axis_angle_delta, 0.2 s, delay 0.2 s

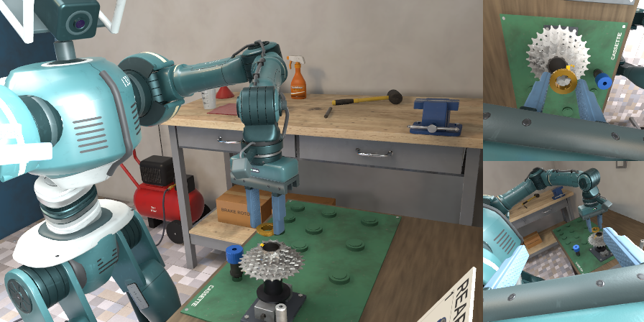R 266 -289 389, 32 93 -19, 94 -34 -6, 110. L 478 -21 174, 1 -1 -100, -99 17 -1, 39. Base. Camera 792 -633 536, -47 82 -33, 88 48 -7

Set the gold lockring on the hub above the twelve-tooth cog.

right position: 0.0 0.0 0.0
left position: 1.1 -1.2 -1.2; rotation: 0.01 0.03 1.00 8.9; gripper: 3.1
base: 0.0 0.0 0.0
